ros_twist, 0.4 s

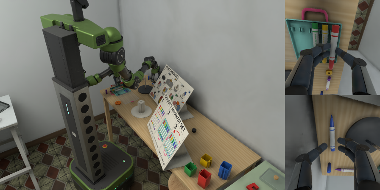R 681 -56 59, 0 0 -100, -99 13 0, 26, tips 0 -22 145, 12 21 147, -12 21 146. L 425 193 52, -2 5 -100, 27 96 4, 10, tips 0 15 145, 12 -12 146, -12 -12 146. Base. Camera -747 -1263 1169, 60 58 -56, 68 -73 -3

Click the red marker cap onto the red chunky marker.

right_twist: {linear: {x: 0.000, y: 0.000, z: 0.000}, angular: {x: 0.00, y: 0.00, z: 0.00}}
right_gripper: {position: 0.025}
right_thumb: {thumb_x: 0.000, thumb_y: 0.000, thumb_z: 0.000}
right_index: {index_x: 0.000, index_y: 0.000, index_z: 0.000}
right_middle: {middle_x: 0.000, middle_y: 0.000, middle_z: 0.000}
left_twist: {linear: {x: -0.002, y: 0.002, z: -0.047}, angular: {x: -0.03, y: -0.08, z: 0.04}}
left_gripper: {position: 0.000}
left_thumb: {thumb_x: 0.000, thumb_y: 0.000, thumb_z: 0.000}
left_index: {index_x: 0.000, index_y: 0.000, index_z: 0.000}
left_middle: {middle_x: 0.000, middle_y: 0.000, middle_z: 0.000}
cmd_vel: {linear: {x: 0.000, y: 0.000}, angular: {z: 0.000}}
